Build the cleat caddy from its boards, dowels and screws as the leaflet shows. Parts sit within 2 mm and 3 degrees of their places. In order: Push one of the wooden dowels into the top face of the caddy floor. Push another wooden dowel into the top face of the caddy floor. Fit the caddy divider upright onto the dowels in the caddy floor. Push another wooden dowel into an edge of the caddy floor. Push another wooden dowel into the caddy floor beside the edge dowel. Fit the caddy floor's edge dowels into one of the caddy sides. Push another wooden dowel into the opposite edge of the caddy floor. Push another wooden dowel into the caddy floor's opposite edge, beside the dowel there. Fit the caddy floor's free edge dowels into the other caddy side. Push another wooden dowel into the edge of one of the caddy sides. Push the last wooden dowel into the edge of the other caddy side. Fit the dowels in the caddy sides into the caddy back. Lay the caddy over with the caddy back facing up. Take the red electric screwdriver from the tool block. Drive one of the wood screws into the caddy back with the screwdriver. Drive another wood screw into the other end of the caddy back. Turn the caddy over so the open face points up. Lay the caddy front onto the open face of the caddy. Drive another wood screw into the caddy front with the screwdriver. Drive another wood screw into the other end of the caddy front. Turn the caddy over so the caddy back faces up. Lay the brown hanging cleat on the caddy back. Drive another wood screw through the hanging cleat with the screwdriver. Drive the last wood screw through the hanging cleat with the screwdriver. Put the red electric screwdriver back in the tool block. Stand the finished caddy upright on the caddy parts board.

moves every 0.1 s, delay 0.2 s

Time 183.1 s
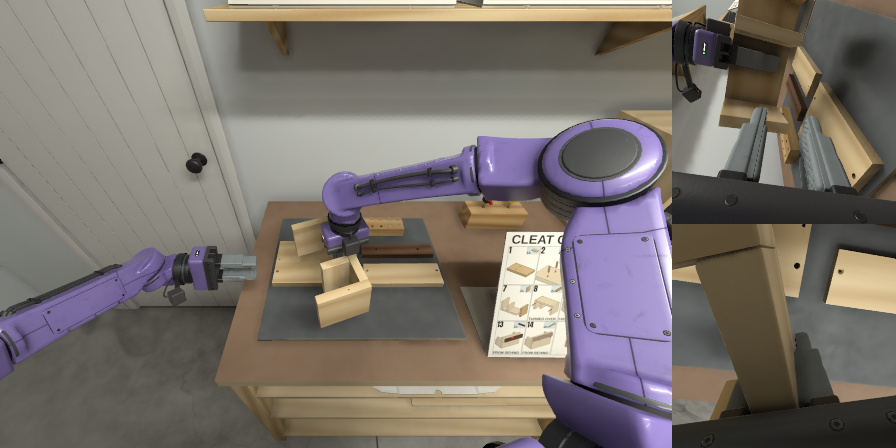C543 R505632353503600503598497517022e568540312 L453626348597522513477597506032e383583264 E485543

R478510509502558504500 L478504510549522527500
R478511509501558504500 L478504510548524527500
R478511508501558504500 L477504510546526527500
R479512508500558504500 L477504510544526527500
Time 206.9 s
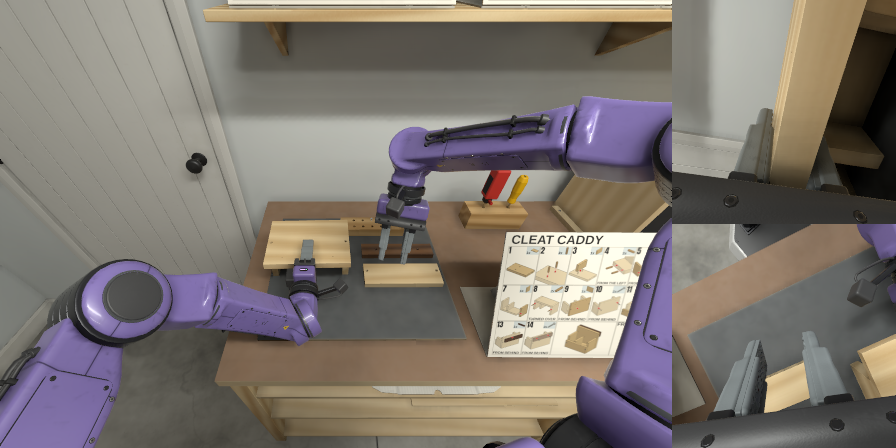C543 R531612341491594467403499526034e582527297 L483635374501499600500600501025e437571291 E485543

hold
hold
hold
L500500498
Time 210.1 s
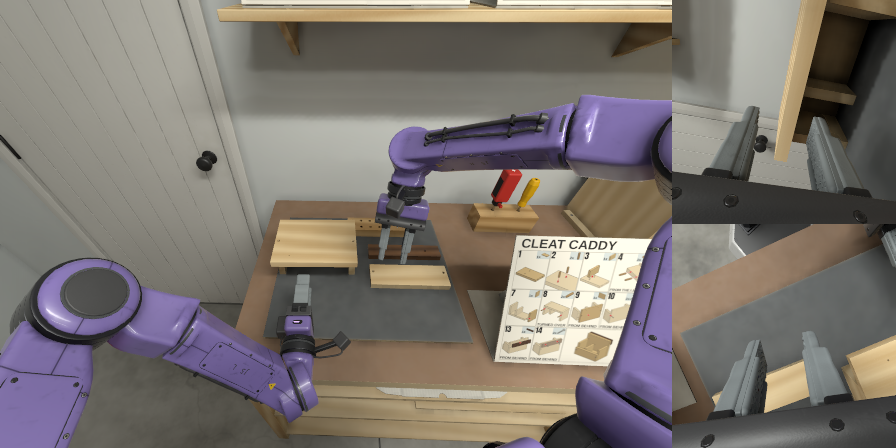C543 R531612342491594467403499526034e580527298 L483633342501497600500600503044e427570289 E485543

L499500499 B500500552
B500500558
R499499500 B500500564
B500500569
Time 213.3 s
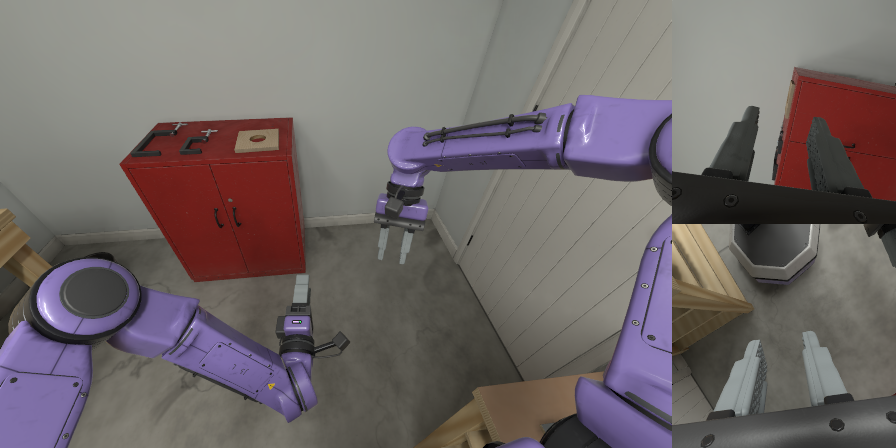C543 R531612341491594467403500526034e581527296 L483633341501498600500600502044e429569289 E485543

L501497494 B451500500
B447500500
B451500500
B461500500
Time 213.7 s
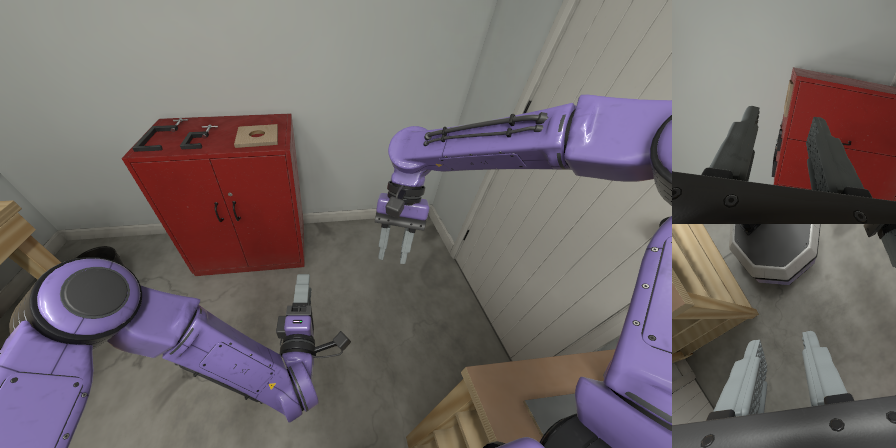C543 R531611342491594467403499526034e581527298 L483632342501497600500600503044e429570291 E485543

B478500500
L499503505499500500500
B499500500
B499500500
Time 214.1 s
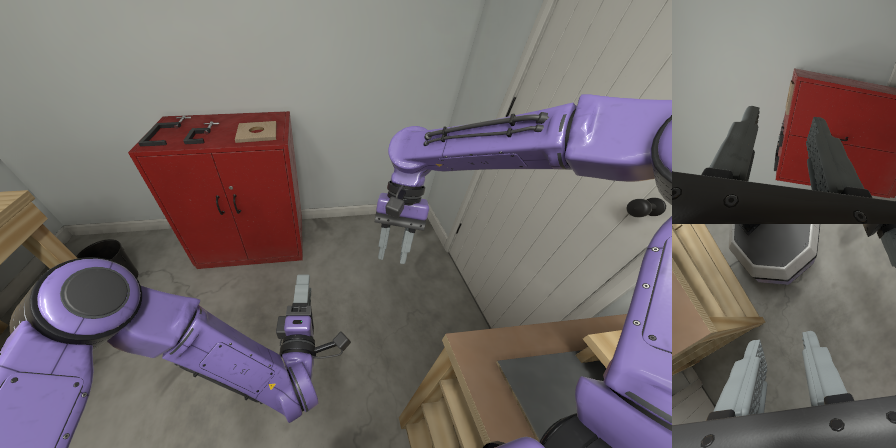C543 R530611342491594468403499526034e580527299 L482632342501497600500600503044e428570292 E485543

R500500499 L500499499 B497500500
B496500500
B495500500
B495500500
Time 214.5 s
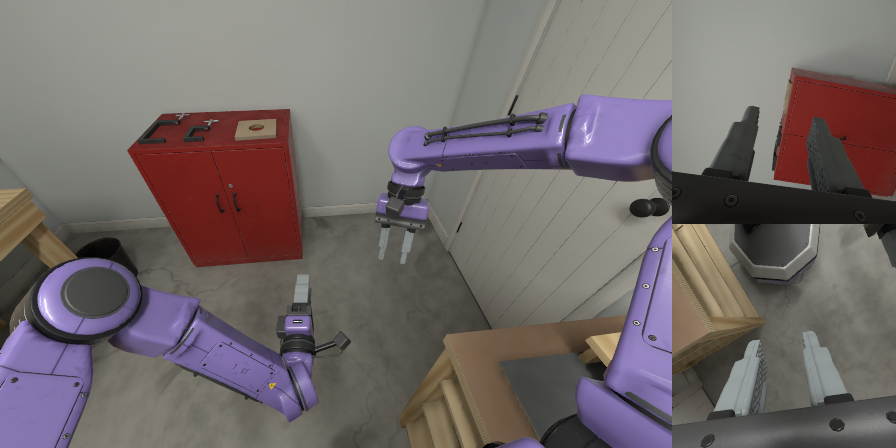C543 R531612341491594467403500526034e581527297 L483633341501498600500600502044e429569289 E485543

B494500500
B493500500
B492500500
B491500500
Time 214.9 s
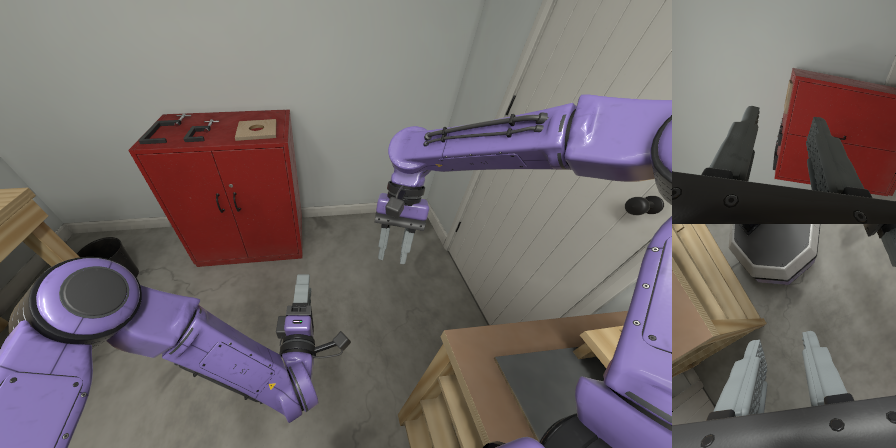C543 R531612341491594467403500526034e581527296 L483633341501498600500600502044e429569289 E485543

L500500499 B491500500
B490500500
B490500500
B489500500
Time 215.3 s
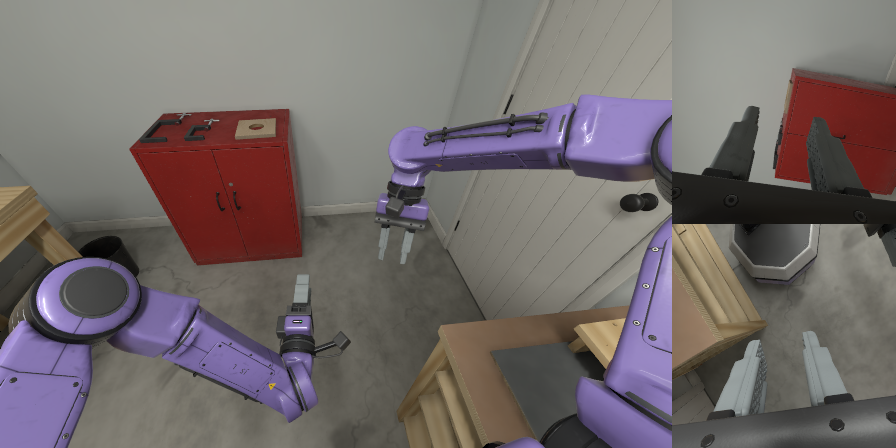C543 R531612342491594467403499526034e581527297 L483633341501498600500600502044e429569290 E485543

B489500500
B489500500
B489500500
B489500500
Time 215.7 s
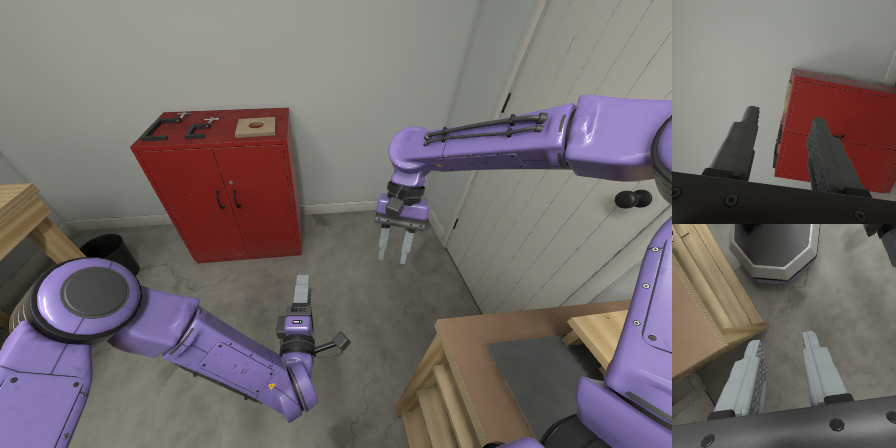C543 R531612342491594467403499526034e581527297 L483633341501498600500600502044e429569289 E485543

B489500500
B489500500
B489500500
B489500500
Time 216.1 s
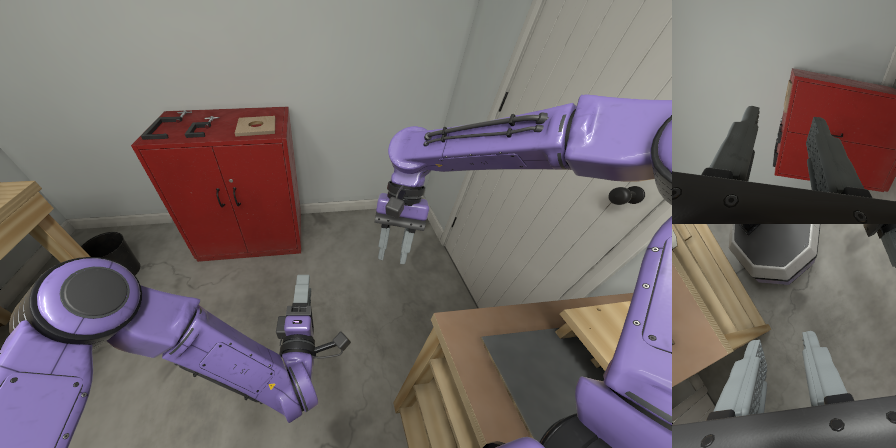C543 R531612342491594467403499526034e581527297 L483633341501498600500600502044e429569289 E485543

B490500500
B490500500
B491500500
B491500500
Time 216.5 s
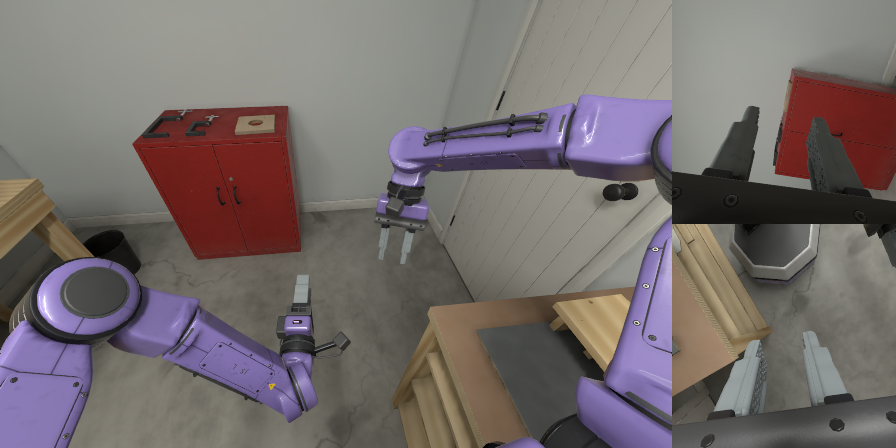C543 R531612342491594467403499526034e581527297 L483633342501498600500600502044e429569290 E485543

R500500500 B492500500
B493500500
B494500500
B494500500
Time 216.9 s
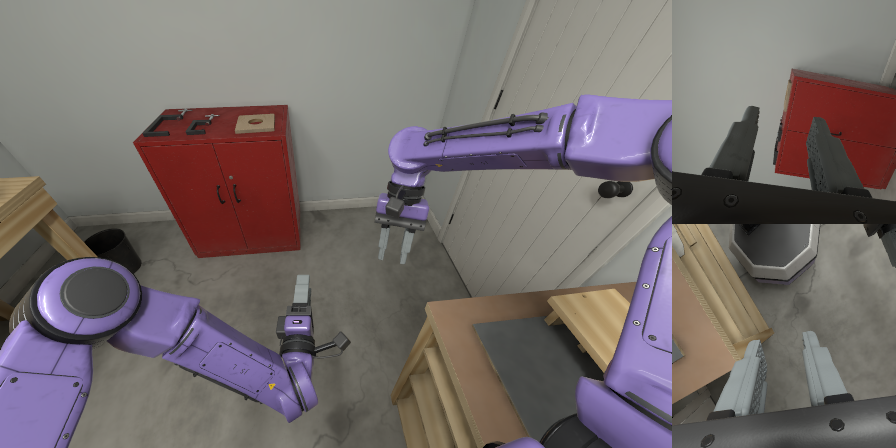C543 R531612342491594467403499526034e581527297 L483633342501498600500600502044e429569290 E485543

B495500500
B496500500
hold
B499500500
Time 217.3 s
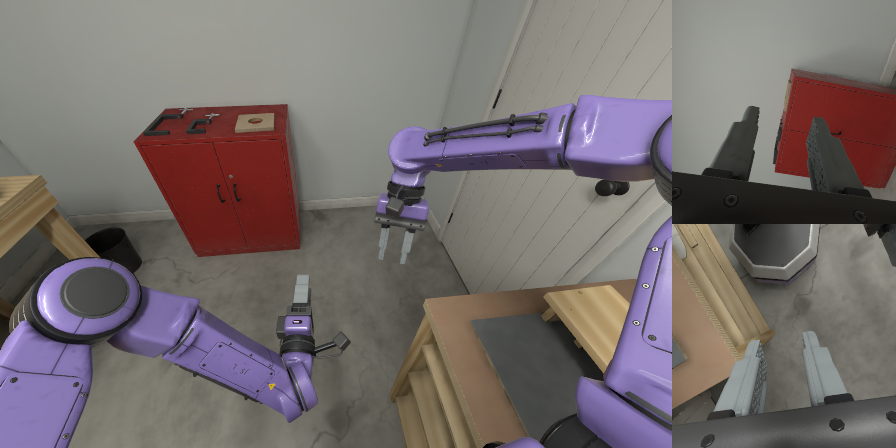C543 R531612342491594467403499526034e581527297 L483633342501498600500600502044e429569290 E485543

hold
hold
hold
hold
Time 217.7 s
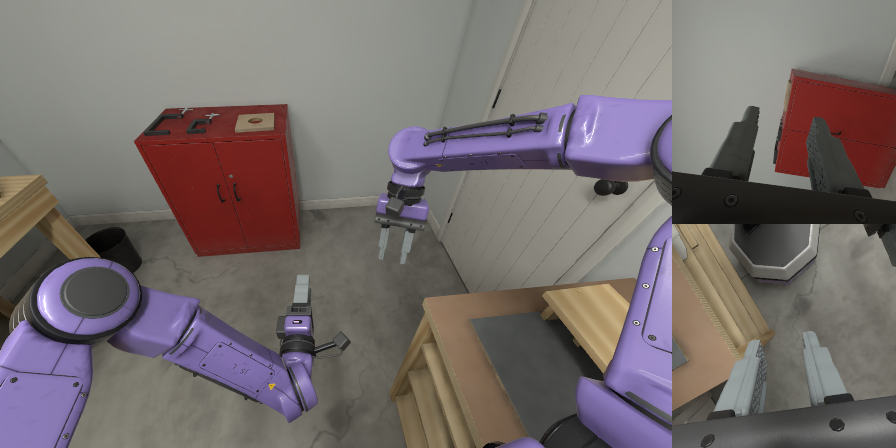C543 R531612342491594467403499526034e581527297 L483633341501498600500600502044e429569290 E485543

hold
hold
hold
hold
hold
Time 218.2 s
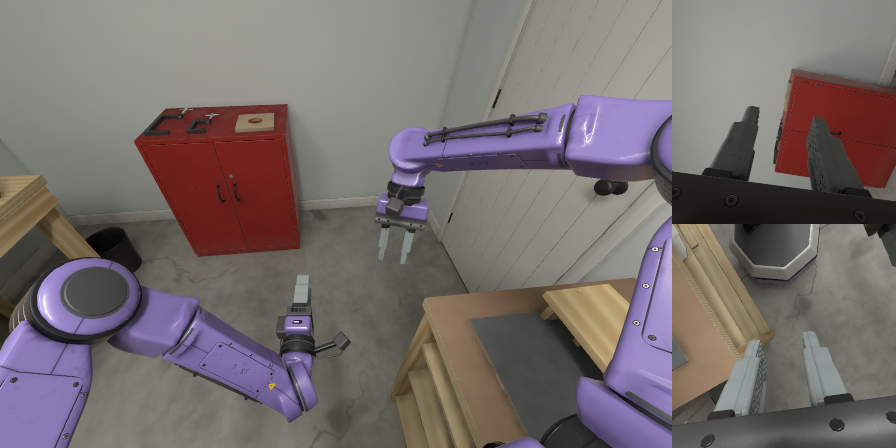C543 R531612342491594467403499526034e581527297 L483633341501498600500600502044e429569290 E485543

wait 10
B500500499
B499500496
B498500491
B498500487
B498500485
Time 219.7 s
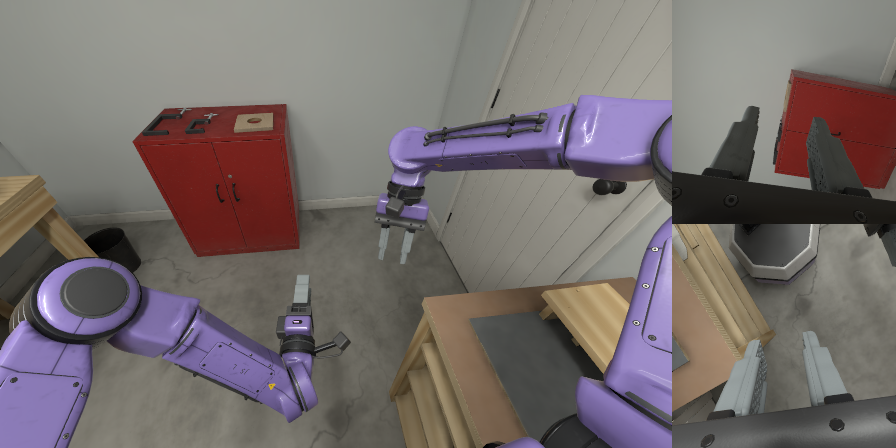C543 R531612342491594467403500526034e581527298 L483633341501498600500600502044e429569290 E485543

B497500484
B496500485
hold
hold
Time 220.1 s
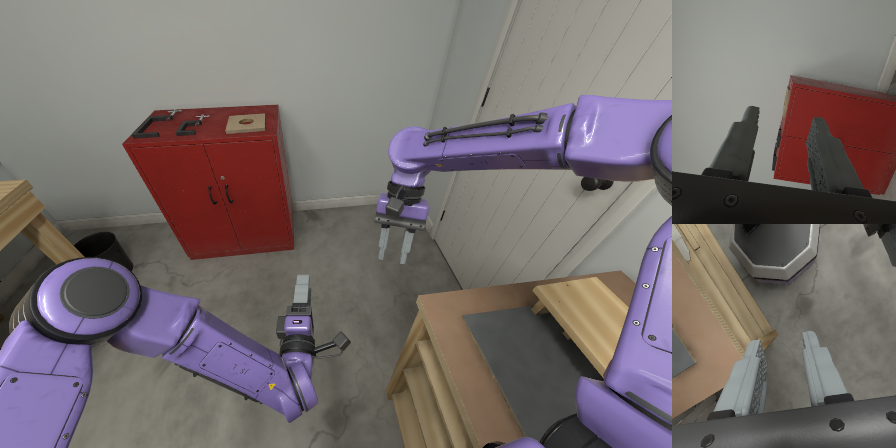C543 R531612341491594467403500526034e581527297 L483633341501498600500600502044e429569290 E485543

hold
hold
hold
hold
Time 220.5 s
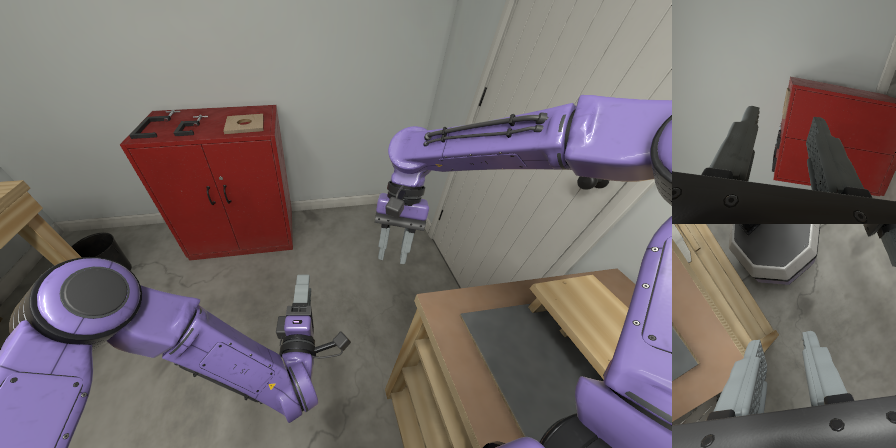C543 R531612342491594467403499526034e581527297 L483633342501498600500600502044e429569290 E485543

hold
B500500500
hold
hold
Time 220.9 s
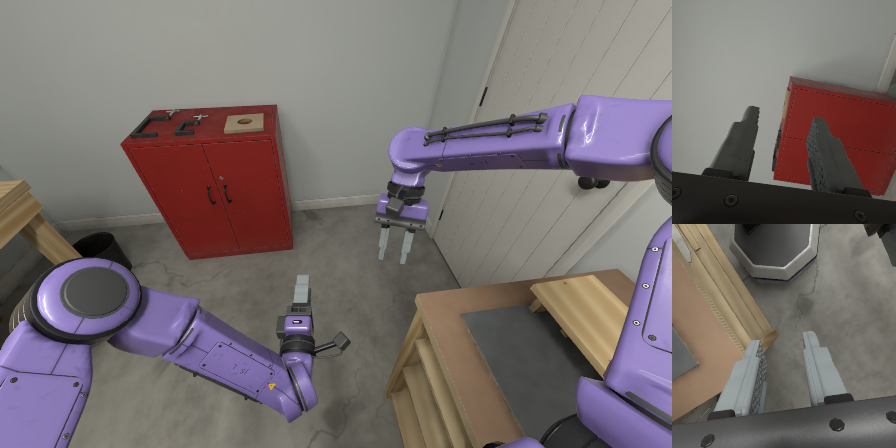C543 R531612342491594467403499526034e581527297 L483633341501498600500600502044e429569290 E485543

hold
hold
hold
hold
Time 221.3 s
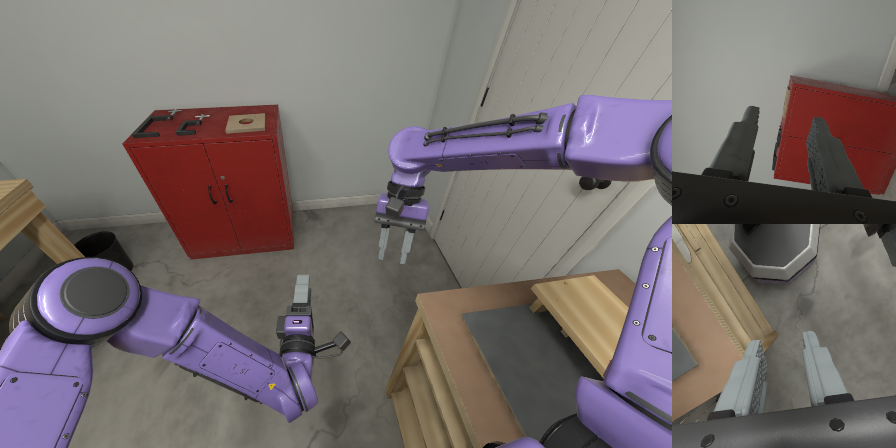C543 R531612342491594467403499526034e581527297 L483633341501498600500600502044e429569290 E485543

hold
hold
hold
hold
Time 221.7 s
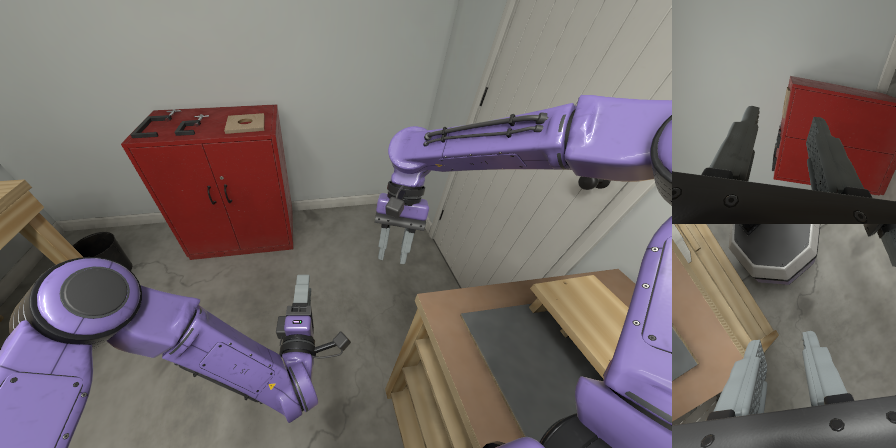C543 R531612342491594467403499526034e581527297 L483633341501498600500600502044e429569290 E485543

hold
hold
hold
hold
hold
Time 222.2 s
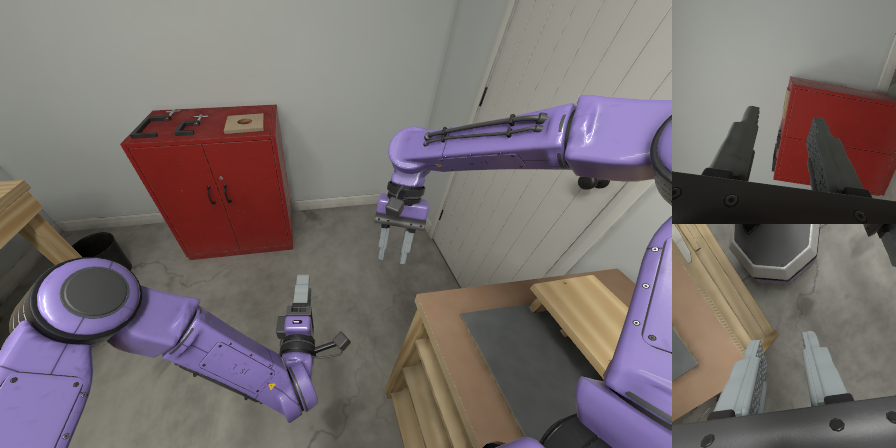C543 R531612342491594467403499526034e581527297 L483633341501498600500600502044e429569290 E485543

B498500494
B496500483
B493500466
R501500500 L501500500 B489500447
R502500500 L502500501 B484500426
B477500405
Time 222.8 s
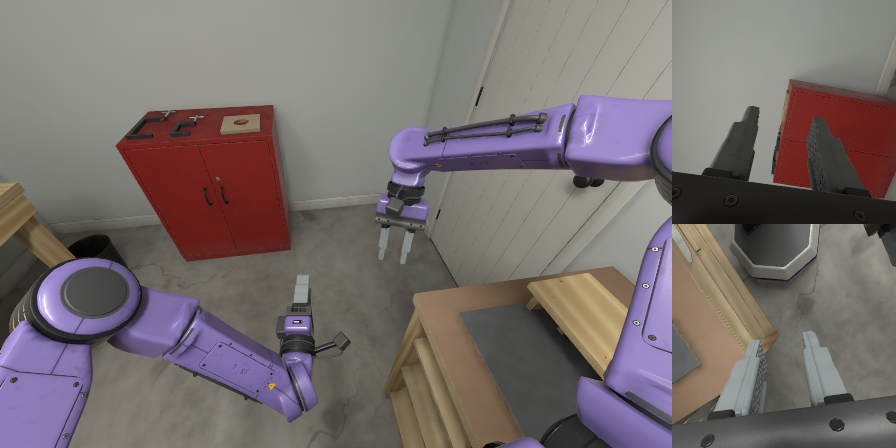C543 R531612342491594467403499526034e581527297 L483633341501498600500600502044e429569290 E485543

R505498496 L505498497 B476499393
R507498494 B478498390
R506497494501501501500 B484498398
B488498403
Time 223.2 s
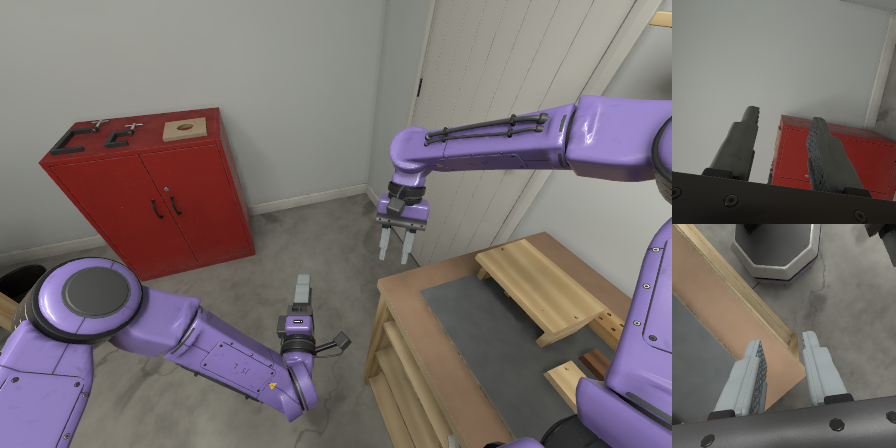C543 R531612342491594467403499526034e581527297 L483633342501498600500600502044e428569290 E485543

B490498409
R496501503 B491499417
R500500500 B490499425
B490499433
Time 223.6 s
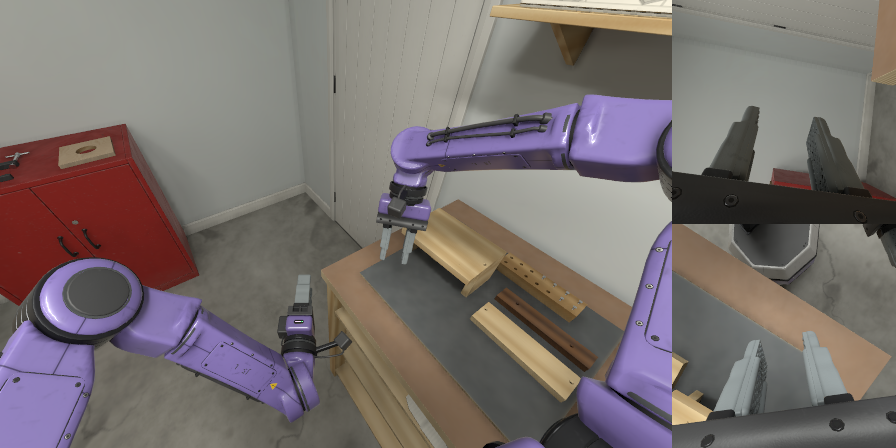C543 R532612341491594467404500526034e583527296 L484633341500498600500600502044e430569289 E485543

B491498444
R497500500 L497500499 B493498456
B495498470
R497501501 B497498485
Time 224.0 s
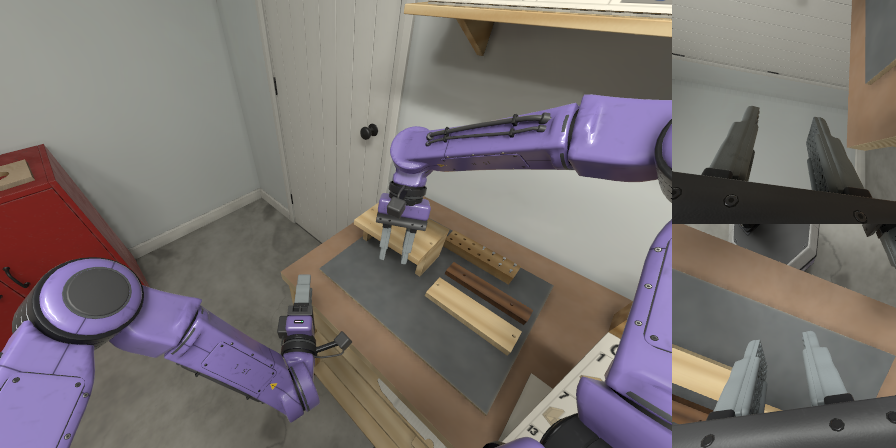C543 R531612342490594467404499526034e580527298 L483633342500498600500600502044e428570290 E485543

R498500501500499500500 L498500500
hold
hold
hold
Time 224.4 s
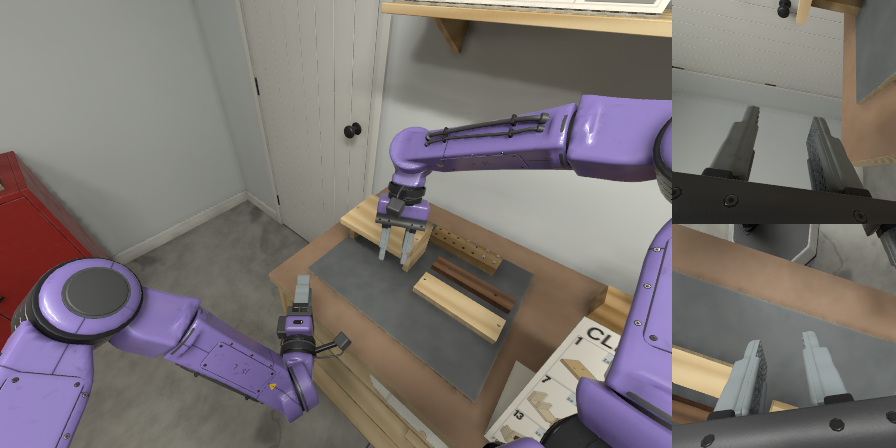C543 R531612342490594467403499526034e581527297 L483633341501498600500600502044e429569290 E485543

hold
hold
R515501497498499500530 B500500500
R530501495494497500500
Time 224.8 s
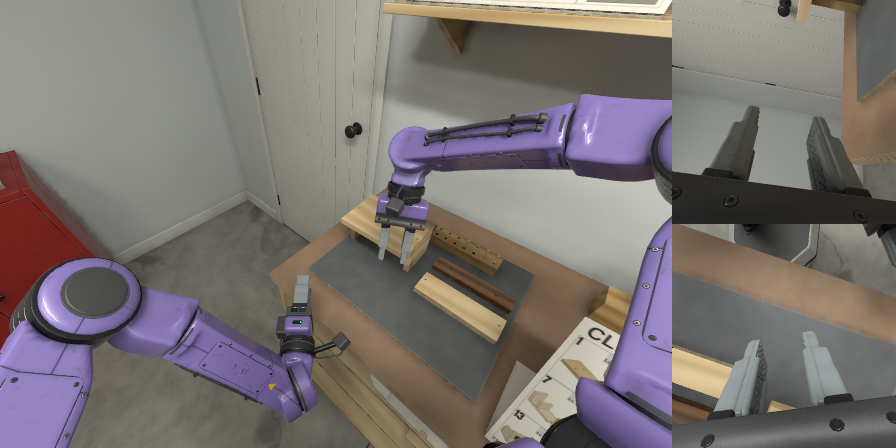C543 R531612342491594467403499526034e581527297 L483633341501498600500600502044e429569290 E485543

R553499491489495500500
R570496489484493500500e529512496
R582492488481491500500e530514495
R587490488479491500500e527514496
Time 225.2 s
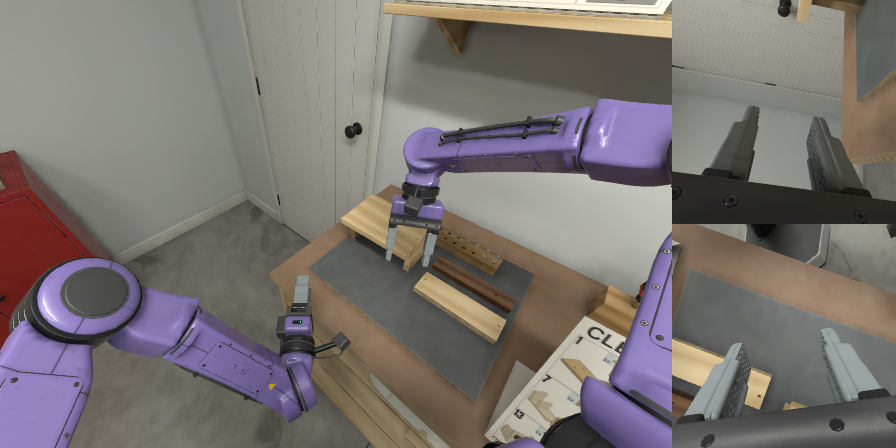C543 R544611340492591458402501521064e587529296 L483633341501498600500600502044e429569290 E485543

R587487488480492502500e523513495
R587485489482495504500e520511495
R586484492485501505500e519510494
R586483495488508505500e517510494
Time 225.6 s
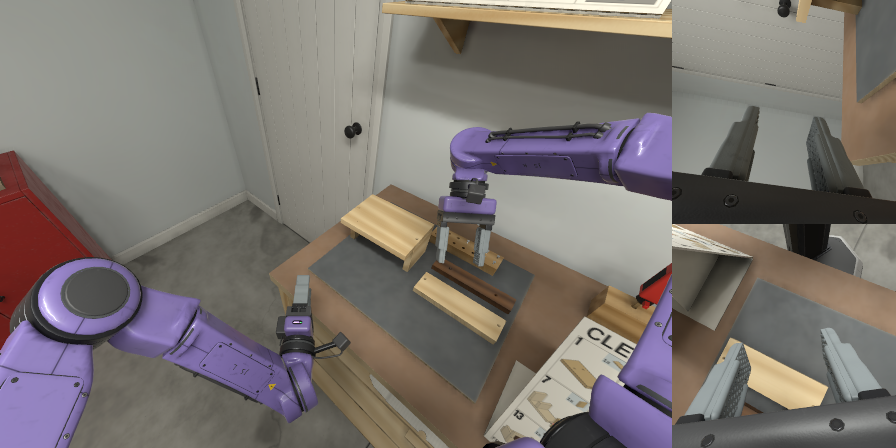C543 R571608336494580440401502513064e596533294 L483633341501498600500600502044e429569290 E485543

R585484499493518502500e515509494
R585486502497527498500e514509495
R584488504501535492500e513509495
R584489505503541487500e514510495
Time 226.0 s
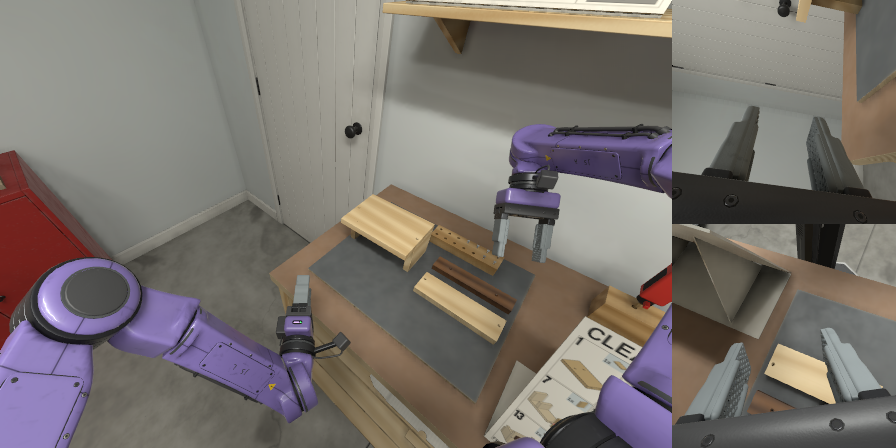C543 R598603335481573434404500528064e601536291 L483633341501498600500600502044e429569290 E485543

R584491505505546482500e515511494
R584493505506549479500e516513493
R581495504507551477500
R579496503507552475500
